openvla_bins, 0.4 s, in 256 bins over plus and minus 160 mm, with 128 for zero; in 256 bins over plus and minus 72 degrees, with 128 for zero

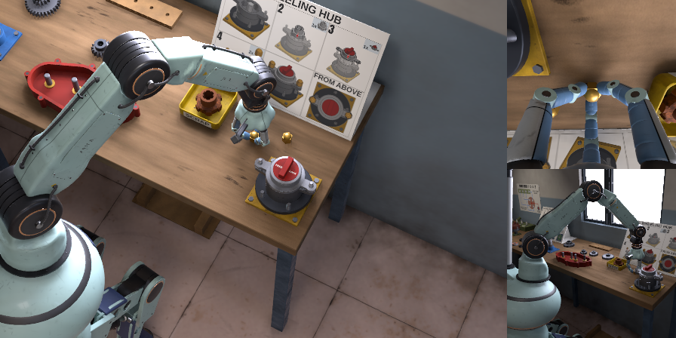R 3 -83 2096, -1 47 88, -51 -76 40, 16, tips 0 -15 146, 14 8 146, -14 8 146. Base. Camera 1834, 1 -47 -88

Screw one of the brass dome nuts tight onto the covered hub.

130 118 85 138 135 83 3 128 129 128 127 127 128 128 128 128 128 128 128
